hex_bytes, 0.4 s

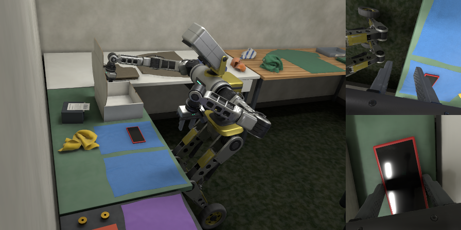R -353 874 1799, -18 98 -10, -50 0 86, 70. L 141 712 1134, -10 97 24, -93 0 -37, 40. Base. Camera 895, 6 50 86, 99 -11 0

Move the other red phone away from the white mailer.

7C77C856A8008008006A5800800800800800800A23800800800
